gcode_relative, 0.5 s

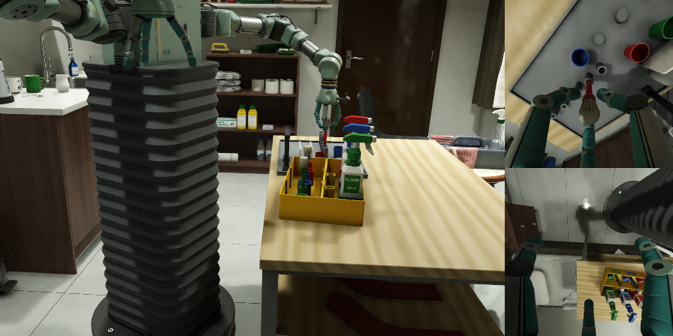R 339 -343 438, 0 0 -100, 0 100 0, 142, tips 0 -82 147, 71 41 147, -71 41 147. L 405 540 131, 0 0 -100, 22 -98 0, 29, tips 0 22 147, 20 -11 147, -19 -11 147. Base. Camera 1038 -1097 525, -48 82 -31, 86 51 1

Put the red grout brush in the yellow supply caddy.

T2 G91 G1 X0.0 Y-0.2 Z-3.1 A0.0 B0.0 C0.0 S2.1
T2 M100 (thumb) 0.0 -7.9 -1.7
T2 M100 (index) -8.4 4.8 -2.9
T2 M100 (middle) 8.1 4.9 -2.5
